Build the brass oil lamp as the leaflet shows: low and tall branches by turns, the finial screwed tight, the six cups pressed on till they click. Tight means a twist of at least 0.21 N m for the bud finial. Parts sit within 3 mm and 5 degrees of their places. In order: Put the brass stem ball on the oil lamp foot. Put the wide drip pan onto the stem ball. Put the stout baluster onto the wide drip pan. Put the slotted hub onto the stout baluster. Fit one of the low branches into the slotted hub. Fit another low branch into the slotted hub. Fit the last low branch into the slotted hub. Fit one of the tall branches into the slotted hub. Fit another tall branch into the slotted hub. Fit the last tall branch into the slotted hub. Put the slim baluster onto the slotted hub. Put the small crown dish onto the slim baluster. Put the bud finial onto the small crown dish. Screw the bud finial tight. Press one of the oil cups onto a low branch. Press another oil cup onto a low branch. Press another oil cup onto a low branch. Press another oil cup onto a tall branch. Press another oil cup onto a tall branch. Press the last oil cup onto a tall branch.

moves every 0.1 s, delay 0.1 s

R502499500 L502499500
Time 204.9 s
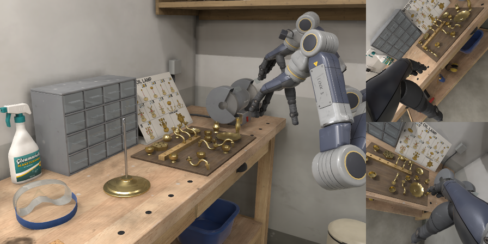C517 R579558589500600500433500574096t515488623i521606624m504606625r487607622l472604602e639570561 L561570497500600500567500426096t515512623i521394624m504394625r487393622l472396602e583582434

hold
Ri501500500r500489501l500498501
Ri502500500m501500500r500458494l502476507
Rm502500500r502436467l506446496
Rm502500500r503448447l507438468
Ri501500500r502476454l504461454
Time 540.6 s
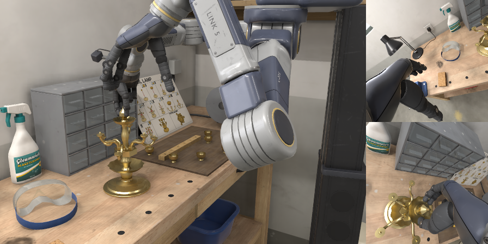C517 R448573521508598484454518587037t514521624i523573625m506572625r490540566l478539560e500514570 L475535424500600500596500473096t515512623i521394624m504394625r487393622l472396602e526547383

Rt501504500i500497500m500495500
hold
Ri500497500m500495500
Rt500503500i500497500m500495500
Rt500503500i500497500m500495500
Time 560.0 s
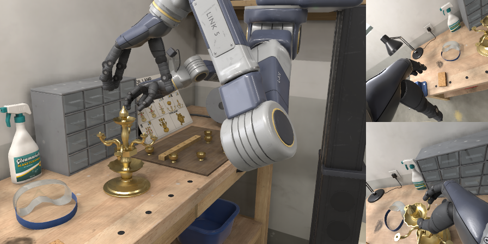C517 R457573531453562437420500560047t515516625i524578625m506578625r490540566l478539560e554556607 L475535424500600500596500473096t515512623i521394624m504394625r487393622l472396602e526547383

R520529529515483491500e509447533
R520529528516482491500e503443527
R519528527517482492500e497444519
R519527525518482493500
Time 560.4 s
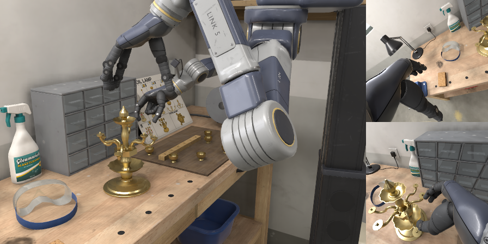C517 R466587544477580445408500538051t515514625i524580625m506580625r490540566l478539560e556533619 L475534424500600500596500473096t515512623i521394624m504394625r487393622l472396602e526547383

R519526524519482494500
R519526524519482496500
R519528524518482497500
R520529524518482498500
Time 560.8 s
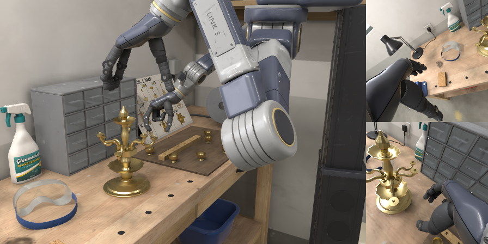C517 R474599556496594467401499511051t515514625i524580625m506580625r490540566l478539560e553517621 L475535424500600500596500473096t515512623i521394624m504394625r487393622l472396602e526547383

R520530524518483500500e496491499
R520530524517484501500
R518525519514488501500
R513520514510492501500
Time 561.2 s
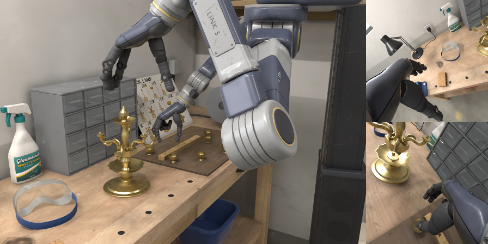C517 R482613567501600492401500486051t515514625i524580625m506580625r490540566l478539560e553516621 L475535424500600500596500473096t515512623i521394624m504394625r487393622l472396602e526547383

R508514508506494501500
R504509503
R502504501501499500500
hold
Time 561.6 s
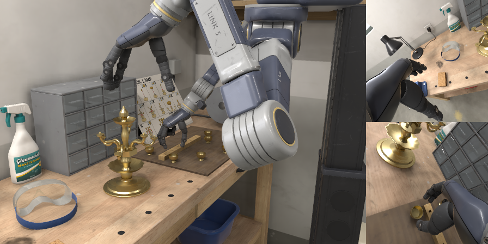C517 R485618571500600499402500479051t515514625i524580625m506580625r490540566l478539560e555519621 L475534424500600500596500473096t515512623i521394624m504394625r487393622l472396602e526547383

hold
hold
hold
R500506499t500506500i500496500m500496500
R499513499t500507500i500495500m500495500
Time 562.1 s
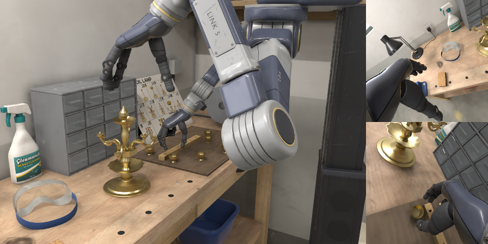C517 R485619571500600500402500479050t515514625i524580625m506580625r490540566l478539560e555520621 L475534424500600500596500473096t515512623i521394624m504394625r487393622l472396602e526547383

R500517499i500495500m500495500
R500517499t500505500i500495500m500495500
R501515500t500504500i500495500m500495500
R501511500t500504500i500495500m500495500
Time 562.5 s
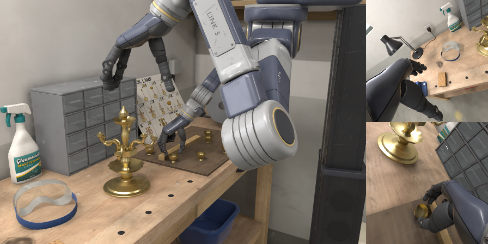C517 R484626570500600500402500479037t515522625i524573625m506573625r490540566l478539560e555528620 L475535424500600500596500473096t515512623i521394624m504394625r487393622l472396602e526547383

R501506500t500499500i500495500m500495500
Ri500495500m500495500
Ri500495500m500499500
Ri500494500m500501500
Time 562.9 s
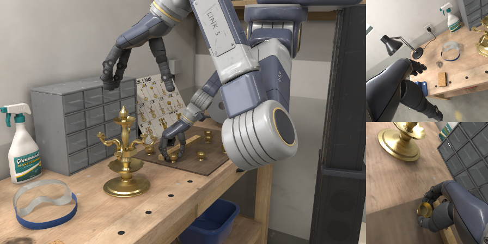C517 R484628570500600500402500479031t515521625i524567626m506568626r490540566l478539560e555529619 L475535424500600500596500473096t515512623i521394624m504394625r487393622l472396602e526547383

Ri500494500
Rt501507499i500498499m500497499r500500499l501500499
Rt501513497i499497498m500493498r500500497l501500498
Rl501500497
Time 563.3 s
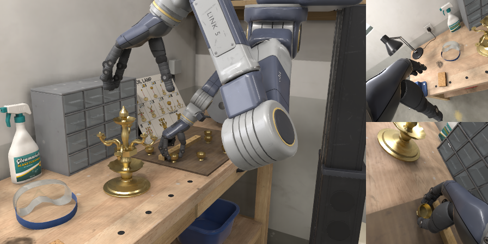C517 R484628570500600500402500479030t515521625i524565626m506568625r490540566l479539560e555529619 L475535424500600500596500473096t515512623i521394624m504394625r487393622l472396602e526547383

Rt501512498i499494499r500500497
Rt501512497i499493498m500494498r500500497l501500497
Rt501514497i499492498m500493498r500500497
Rr500500497l501501497
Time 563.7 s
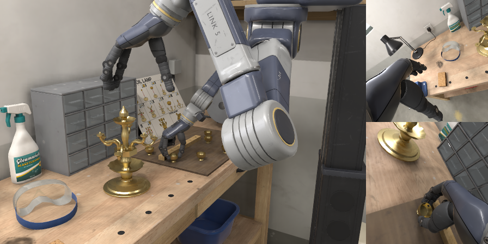C517 R484628570500600500402500479027t515523624i524565625m506567625r490540562l479539556e555529619 L475535424500600500596500473096t515512623i521394624m504394625r487393622l472396602e526547383

Rr500500497
Rl500500498
Rr500501497l500500498
hold
hold
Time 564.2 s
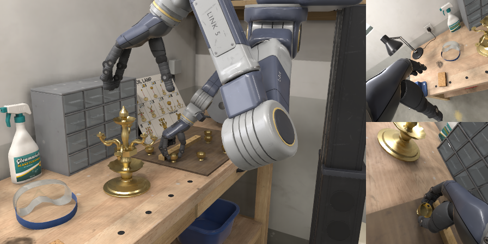C517 R484628570500600500402500479027t515523624i524565625m506567625r491540558l479539552e555529619 L475535424500600500596500473096t515512623i521394624m504394625r487393622l472396602e526547383

R501493500r499501499l500501499
R501486499
R498478493
R495471484500500501500r500501499l500501499e487481500
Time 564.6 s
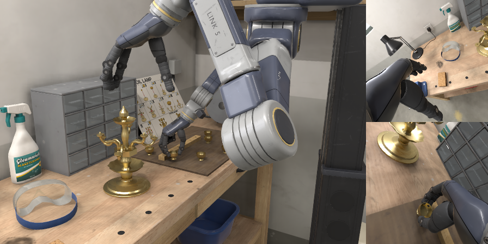C517 R484623569500600500402500479027t515523624i524565625m506567625r490541557l479540552e554525620 L475534424500600500596500473096t515512623i521394624m504394625r487393622l472396602e526547383

R491464474e481479498
R488460466499500501500e477481495
R487459462499499502500t501515497i499492498m499492497r500502499l500501500e474480493
R487459462499499502500t501518496i499491498m499491497e472479491
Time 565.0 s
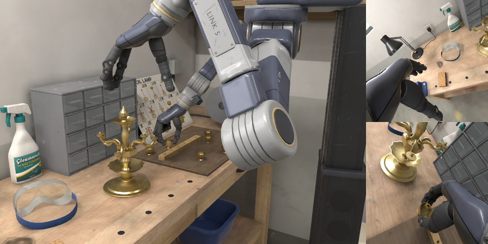C517 R479606556498600499402498478027t515523624i524565625m506567625r490542556l478541551e545516618 L475535424500600500596500473096t515512623i521394624m504394625r487393622l472396602e526547383

R487458462499500502500t501520495i498490497m500490496e472479488
R487459463499500502500t502521494m500490496e471480485
R488462465e473480485
R489468469500500501500e475483484
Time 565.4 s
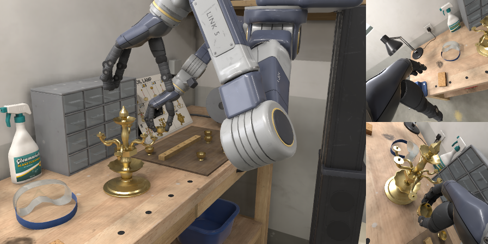C517 R473589539495600498403495478026t515524624i523564625m506566625r490543556l478542551e533507612 L475534424500600500596500473096t515512623i521394624m504394625r487393622l472396602e526547383

R493484478e481493487
R497499488499500501500t501514497i499493498m500493498e489503492
R499506497e497508499
R501507501e499507500
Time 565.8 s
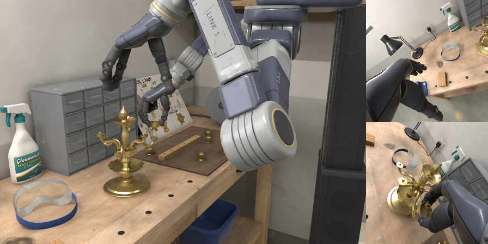C517 R470586532494600497403494478027t515524624i523565625m506567625r490543556l478542551e527507608 L475535424500600500596500473096t515512623i521394624m504394625r487393622l472396602e526547383

R502504502e500505500
R502501500
hold
hold
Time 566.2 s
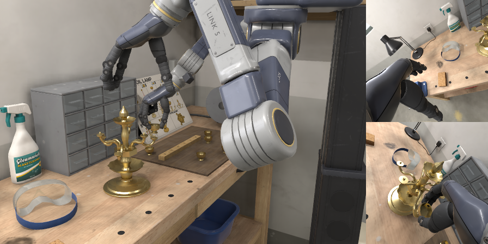C517 R470587533494600497403494478027t515524624i523565625m506567625r490543556l478542551e527508608 L475535424500600500596500473096t515512623i521394624m504394625r487393622l472396602e526547383

hold
R501501500501500501500
R501503500502500502500
R502504499502500502500
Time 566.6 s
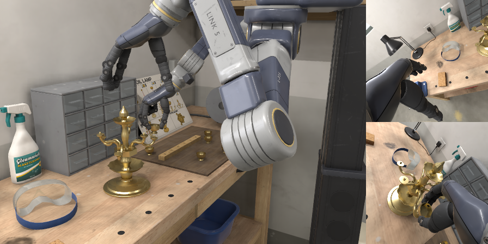C517 R470588532493600499403493478027t515524624i523565625m506567625r490543556l478542551e527509608 L475535424500600500596500473096t515512623i521394624m504394625r487393622l472396602e526547383

R502504499
R501504500
R501504501
R501504501
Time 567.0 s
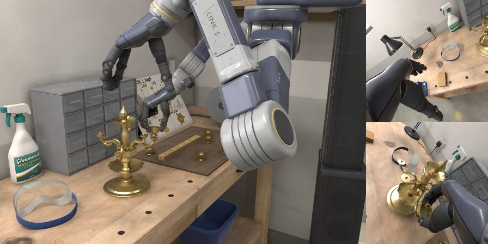C517 R470590532492600500403492478027t515524624i523565625m506567625r490543556l478542551e526512607 L475535424500600500596500473096t515512623i521394624m504394625r487393622l472396602e526547383

R501504500
R501504500
R501504500
Rt500515496m500492497
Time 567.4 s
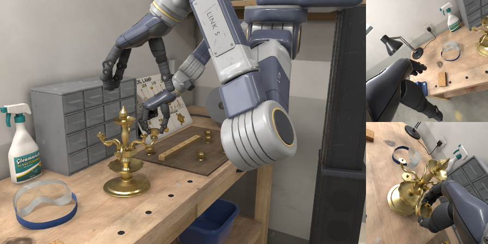C517 R470592532492600500403492478027t515523624i523564625m506566625r490543556l478542551e526513607 L475534424500600500596500473096t515512623i521394624m504394625r487393622l472396602e526547383

Rt501518496i499492498m500492497
Rt501520494i499491497m500491496
Rt501521494m499490496
Rt501516496i499494498m499493497
R501502500t500506499i500498499m500498499
Rt500499500i500501500m501501500
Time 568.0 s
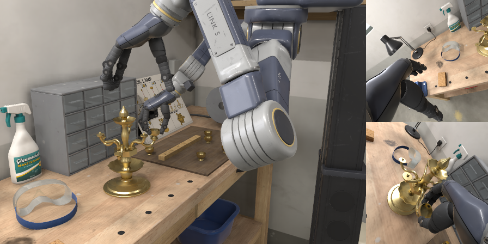C517 R470592532492600500403492478027t514523624i523564625m506566624r490543556l478542551e526514607 L475535424500600500596500473096t515512623i521394624m504394625r487393622l472396602e526547383

Rt500498500i500503500m501502500
Rt500497500i500504500m500503500
Rt500496500i500505500m500504500
R502498501t501493500i500511501m500509501r500498504l500498503
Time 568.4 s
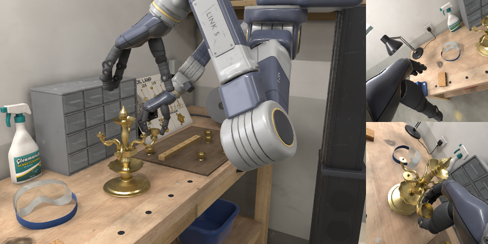C517 R470593532492600500403492478034t514520624i524568625m506569624r490543556l478542551e526514607 L475535424500600500596500473096t515512623i521394624m504394625r487393622l472396602e526547383

R502492501t501496500l500499503
R502486501r500498507l501498506e500485500
R503485500m500502500l501499503
R503488500r500500502
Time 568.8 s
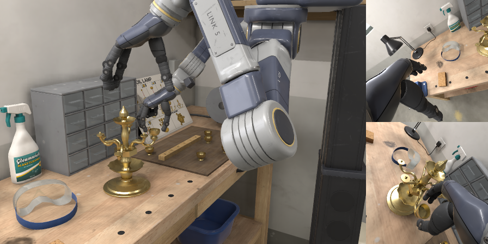C517 R471588532492600500403492478046t515516624i524577626m507577625r490541562l479540556e526510607 L475534424500600500596500473096t515512623i521394624m504394625r487393622l472396602e526547383

R502493500t500501500r500500502l500500502
Rr500500502
R501500501
Rr500500502l500500502
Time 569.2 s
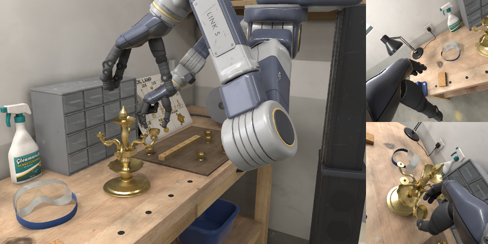C517 R471586532492600500403492478045t515516624i524577626m507577625r490541564l478540558e526508607 L475535424500600500596500473096t515512623i521394624m504394625r487393622l472396602e526547383

hold
Rr500499501
R500498503t500497500i500503500m500503500r500499501l501499501
R497495509
R493493519500500499500
